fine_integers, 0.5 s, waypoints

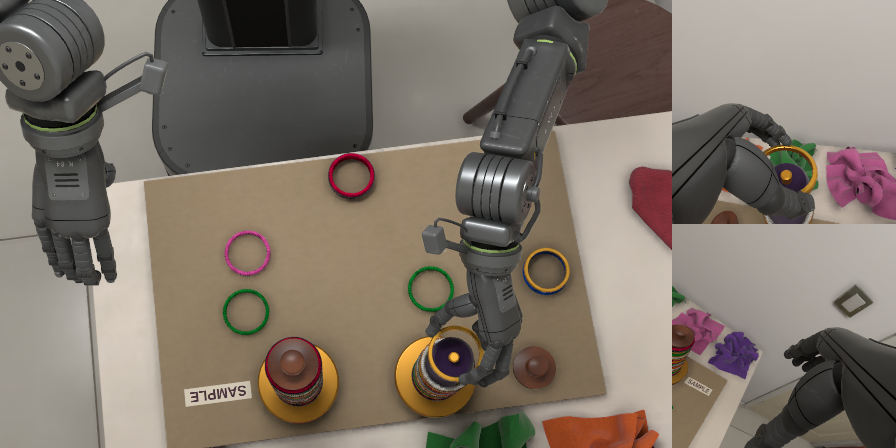R 563 -80 468, 0 0 -100, 100 0 0, 81, tips 13 -10 103, 18 89 104, 3 90 105, -11 90 102, -24 88 86. L 662 263 250, 40 -48 -78, -81 -58 -5, 54, tips 13 -7 105, 20 -70 105, 5 -76 105, -9 -34 50, -18 -34 45. Camera 802 122 1370, -25 1 -97, 2 100 1
56332,-8046,46813,-22216,-22211,46,8060,1252,-1034,10329,1776,8898,10427,330,8962,10528,-1055,8990,10218,-2367,8784,8576,66234,26274,24951,24289,-12716,8948,5361,1296,-669,10479,1970,-6969,10544,529,-7611,10501,-871,-3423,5012,-1813,-3380,4549

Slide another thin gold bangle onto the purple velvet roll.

56270,-8025,46854,-22229,-22210,21,8060,1252,-1034,10330,1776,8898,10428,330,8961,10529,-1056,8989,10218,-2367,8783,8577,66509,26274,23421,24340,-12807,9034,3912,1269,-1122,10477,1971,-7028,10544,535,-7153,10464,-887,-3444,4997,-1780,-3338,4597
